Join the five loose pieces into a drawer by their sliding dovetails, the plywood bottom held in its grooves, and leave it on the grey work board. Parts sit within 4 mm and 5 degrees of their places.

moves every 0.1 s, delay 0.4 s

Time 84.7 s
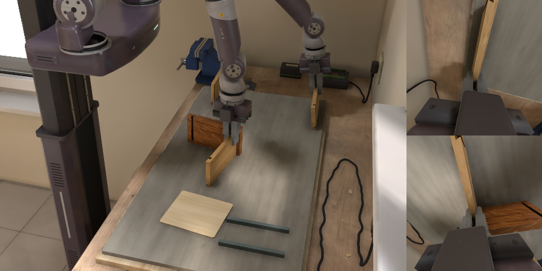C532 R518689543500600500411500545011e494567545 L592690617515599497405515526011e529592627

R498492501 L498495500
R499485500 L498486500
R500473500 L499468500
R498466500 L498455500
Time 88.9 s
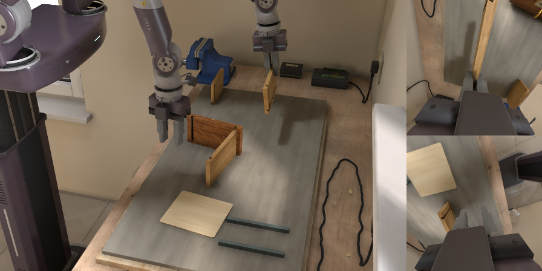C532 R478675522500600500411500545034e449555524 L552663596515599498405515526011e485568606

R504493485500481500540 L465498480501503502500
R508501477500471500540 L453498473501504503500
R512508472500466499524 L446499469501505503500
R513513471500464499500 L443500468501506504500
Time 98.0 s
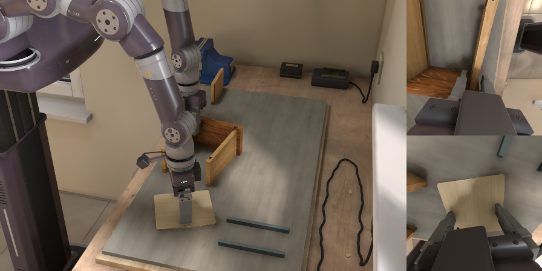C532 R484701488501600500526500403094e454583500 L488691560502600501411501546034e468568574

R489502504500481500500
R489503504500481500500
R489503504500481500500
R489502505500481500500
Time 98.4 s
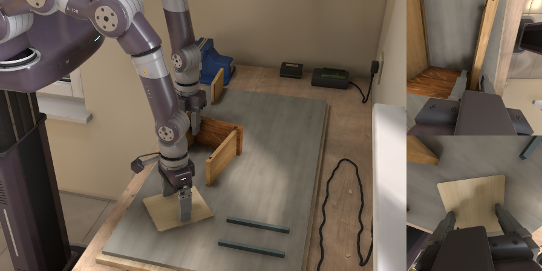C532 R480701489500600500551500414094e454581500 L488691560502600501411501546034e468568574

R488503505500481500500
R489502505500481500500
R489502504500483500500
R490502504500485500500
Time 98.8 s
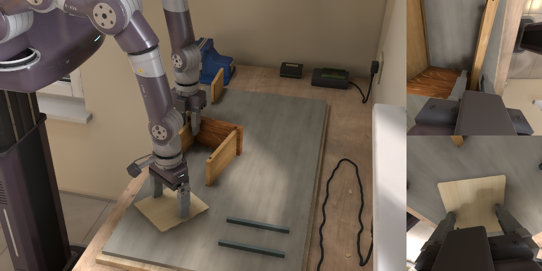C532 R477701491500600500572500431094e453580500 L488691560502600501411501546034e468568574

R492503503500489500500
hold
hold
hold
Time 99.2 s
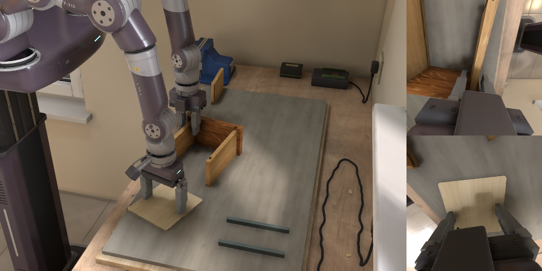C532 R473701492500600500587500450094e452579501 L488691560502600501411501546034e468568574

R498496501
R498490501 L500498500
R498486498 L499490501
R495487494500500499460 L498480500500497500500
R487491483500502499460 L498468495500488500500
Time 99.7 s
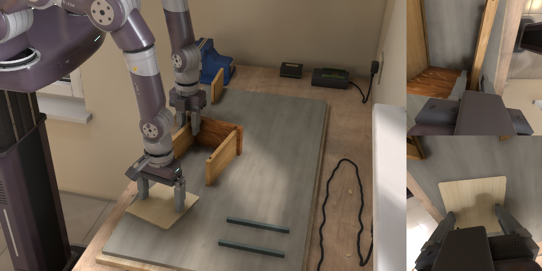C532 R472701493500600500589500454094e452578501 L488691560502600501411501546034e468568574

R480495471500504500460 L498463489499478500490
R478501464500505500468 L498473483499467500500
R479505464500504500500 L498489478500460500500
R484506472500503500500 L498501477500457500500
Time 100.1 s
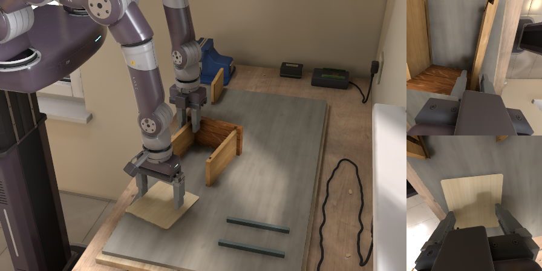C532 R471697491501600500589499454070e450574498 L488686559502600501410501543034e465561574

R490504483 L498507477499457500500
R494502493 L498509479499456500500
L498509479499456500500
L498509479499456499500
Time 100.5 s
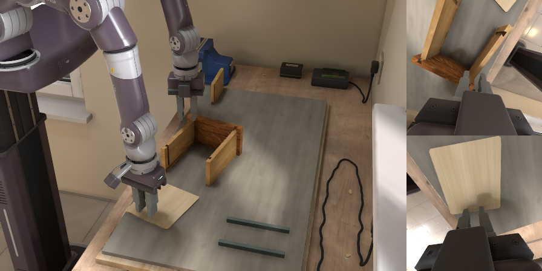C532 R462698476501600501586499448023e444575487 L488677551502600501400502495024e462558572

L498509478499457499500
R499499501500501500500 L498509477499457499500
L498509478499456500500
L498509478499456500500
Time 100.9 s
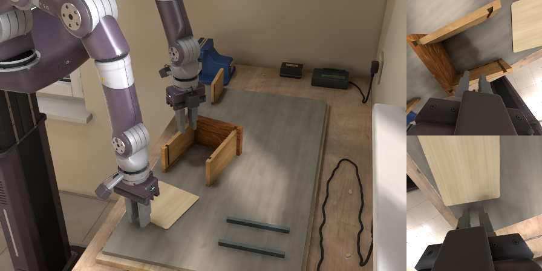C532 R460699473501600500585499448023e443576485 L487681542501600501422501437024e460564566

L498509478498456499500
L498509478499456499500
L498509478499456499500
L498510478499457499500
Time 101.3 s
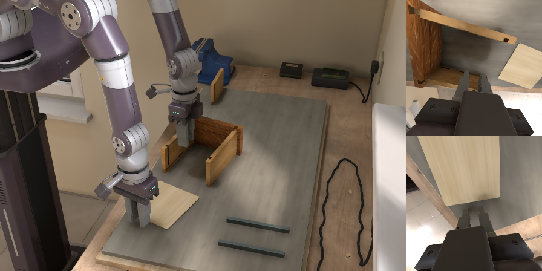C532 R460699473501600500585499447023e443576485 L487685532501600501475501403024e459571561

R500499501 L498512478499457499500
L498515479498459500500
L498518481498463500500
L499520488499474499500
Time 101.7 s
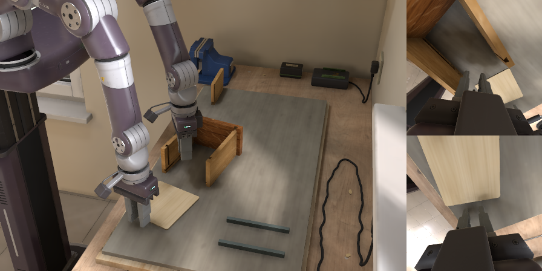C532 R460699473501600500585499447023e443575485 L486689522501600501537500407024e457579556

L499518495499487499500
L499511500499495500500
hold
L500499501
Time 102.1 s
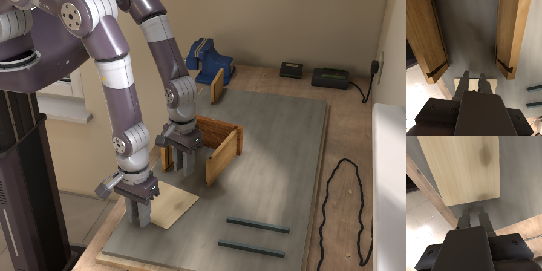C532 R460699473501600500585499447023e443576485 L485696513500600500581500441024e456591553

hold
hold
hold
hold
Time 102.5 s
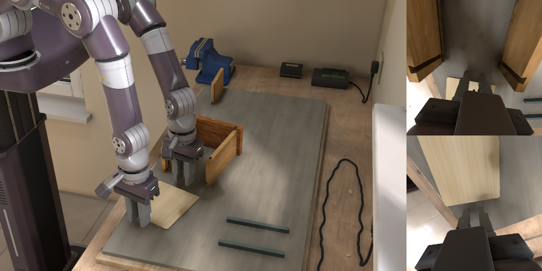C532 R460699473501600500585499447023e443576485 L485700512500600499585499447024e456594553

hold
R499502502 L498502502500501499500
R498505503499501500500 L498506502500502499500
R498507503 L498508501500502500500
R499507502 L499507501
R500506502 L499506501
R500505501 L499505501
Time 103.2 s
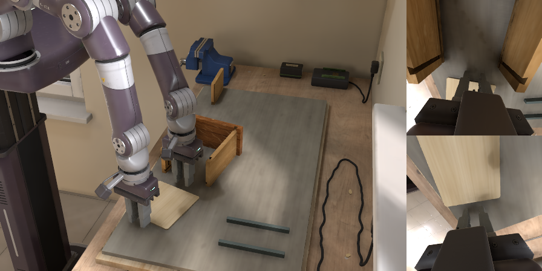C532 R460700473501600500584499446023e443577486 L485701512501600500584499446024e455595553

L499503501
hold
hold
R500500503 L498501499
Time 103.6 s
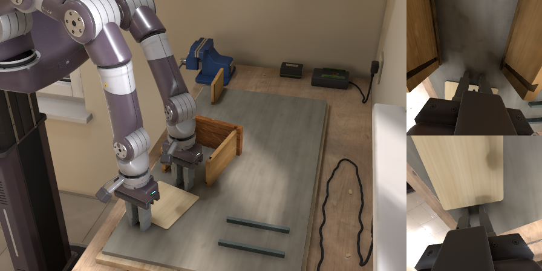C532 R460703474501600500584499446024e444579486 L485704512501600500584499445025e455598553

R501499505 L496499497
R503499507 L495499495
R503499507 L495499496
R502499506
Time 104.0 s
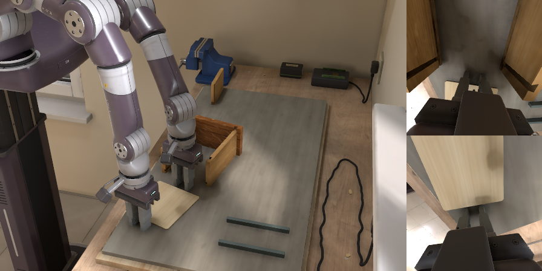C532 R460703474501600500584499446023e444579486 L485704512501600500584499445024e455599553

L496499497
hold
hold
R502496505 L497496497
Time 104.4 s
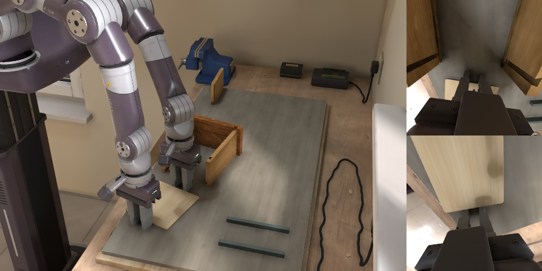C532 R461703475500600499584499446023e445579487 L484704511501600501584499445024e454599553

R502494505 L498492499
R505493507501498499500 L499491502498499501500
R508494511501497499500 L500492507499497501500
R512495516501495499500 L502495513499495500500
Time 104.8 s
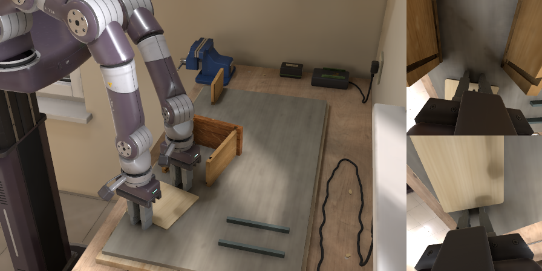C532 R461702475500600499584499446023e445579487 L484704511501600501584499445024e454599553

R514497520501494499500 L504497517498494500500
R513498518501495499500 L503497514498495501500
R509499514501497499500 L502497509
R505499509501498499500 L500497503
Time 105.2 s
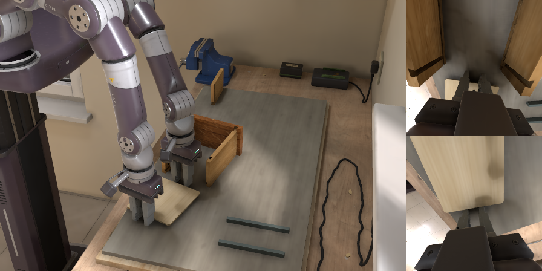C532 R463700478500600499586499450023e446577490 L485702515502600502586499449024e456594554

hold
hold
L498498497498500500500
hold
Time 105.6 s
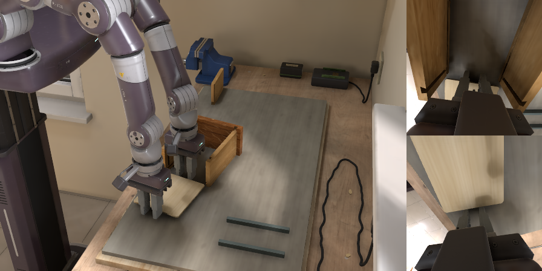C532 R467700482500600499589499454023e448577493 L487702520501600501588500453024e458591556

hold
hold
hold
hold
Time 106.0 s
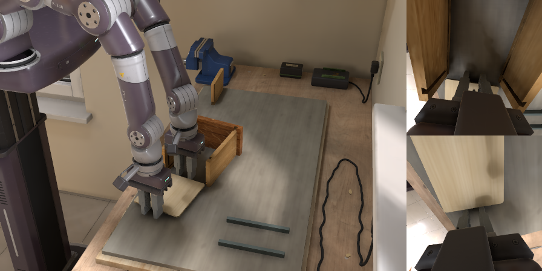C532 R467700482501600499589499455023e448577493 L487702520501600501588499453024e458591556

R503498506 L500498499
R504498508 L501498501
R505498511 L502498504
R505499512 L503498505
R505499512 L502498505
R505499511 L502497504
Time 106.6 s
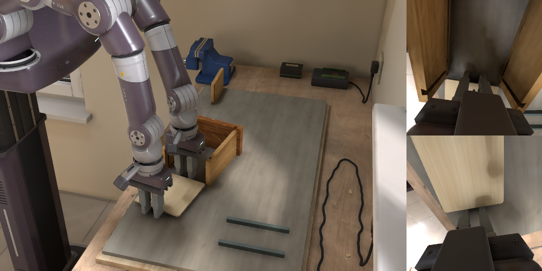C532 R467700483501600499589499454023e449577494 L487702521502600501588499453024e458591556

hold
hold
hold
R503498509500500499500 L501498502
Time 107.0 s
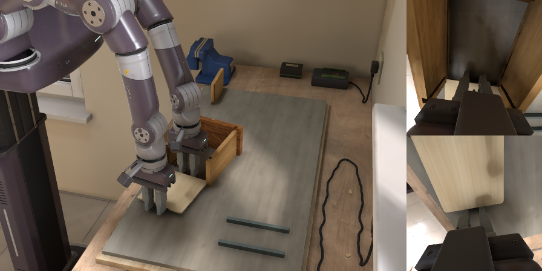C532 R469700486500600499589499454023e450577496 L489702524501600501588499453024e460590557

R506498514 L504498508
R508498518500499500500 L506498513
R508499519 L507498516
R509499520 L509498517
